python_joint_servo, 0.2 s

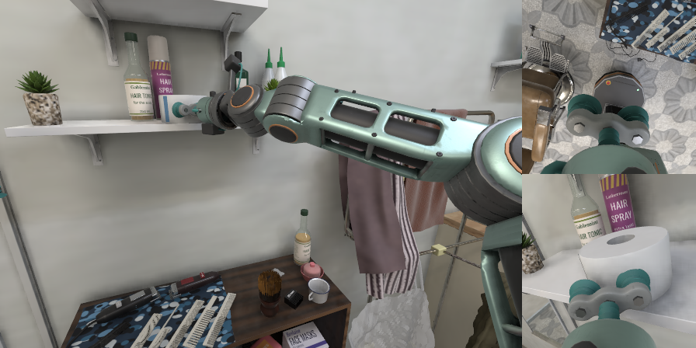R joints 147 22 57 78 15 2 -40, 693 -65 1484, 86 50 0, 50 -86 0, 0. L joints 156 5 3 54 -28 -103 29, 555 246 1370, 0 0 -100, 0 -100 0, 40. Torso joints 649. Camera 138 -32 1496, 90 -33 -29, -34 -94 0
right.servo_j([2.574, 0.388, 0.997, 1.355, 0.269, 0.033, -0.692])
right.gripper.move(0.000)
left.servo_j([2.718, 0.094, 0.060, 0.945, -0.497, -1.803, 0.502])
left.gripper.move(0.040)
torso.move(0.649)

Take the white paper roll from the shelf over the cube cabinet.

right.servo_j([2.565, 0.387, 0.998, 1.345, 0.253, 0.022, -0.700])
left.servo_j([2.719, 0.093, 0.061, 0.946, -0.497, -1.803, 0.502])
